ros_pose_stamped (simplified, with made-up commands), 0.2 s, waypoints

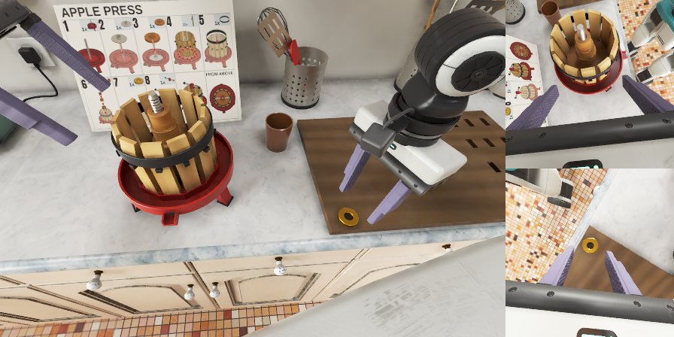R 288 -280 89, 0 0 -100, 99 14 0, 62. L 530 130 219, -15 -48 -86, -96 29 0, 128. Base. Head -19 51. Camera 142 -25 449, 60 -21 -78, -33 -95 0
right_pose: {position: {x: 0.2881, y: -0.2800, z: 0.0888}, orientation: {x: 0.657, y: 0.754, z: 0.001, w: 0.000}}
right_gripper: {position: 0.0621}
left_pose: {position: {x: 0.5299, y: 0.1298, z: 0.2187}, orientation: {x: 0.574, y: -0.776, z: 0.154, w: 0.211}}
left_gripper: {position: 0.1279}
base: {forward: 0.0000, left: 0.0000, turn_left: 0.000}
head: {pan: -0.331, tilt: 0.888}

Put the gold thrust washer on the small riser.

right_pose: {position: {x: 0.2888, y: -0.2781, z: 0.0708}, orientation: {x: 0.657, y: 0.754, z: 0.001, w: 0.000}}
base: {forward: 0.0000, left: 0.0001, turn_left: 0.000}
head: {pan: -0.334, tilt: 0.889}
